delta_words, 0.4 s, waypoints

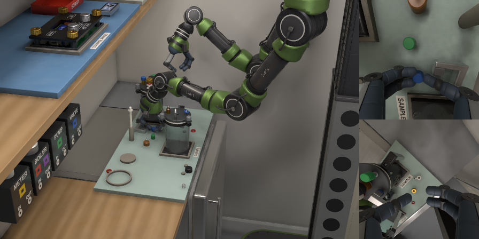R 0 910 2040, 0 100 0, 81 0 59, 24, tips 0 -21 129, 12 20 130, -12 20 131. L -101 1101 1875, 8 100 -2, -95 8 31, 11, tips 0 15 129, 12 -13 130, -12 -13 130. Base. Camera 1117, 0 49 87, 100 0 0

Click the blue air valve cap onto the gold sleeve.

R right 0t500500500i500500500m500500500 L right 3 up 33 near 5 ccw 1 close 11t500497498i500502499m500503499 B500500500
